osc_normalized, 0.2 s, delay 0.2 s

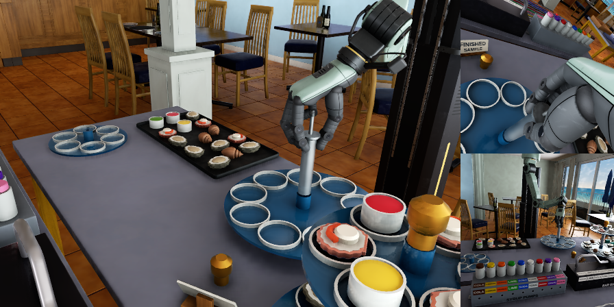R 534 387 203, 1 1 -100, 97 -24 1, 16, tips 21 36 148, 32 68 149, 5 74 151, -13 52 67. Base. Camera 902 1035 517, -27 -86 -43, -96 29 1

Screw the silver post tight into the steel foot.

[-0.005, 0.004, -0.001, -0.001, 0.005, -0.414, 0.99, -0.016, 0.000, 0.000, 0.000, 0.000, 0.000, 0.001, -0.003, -0.007, 0.000, 0.000, 0.000, 0.000, 0.000, 0.000]
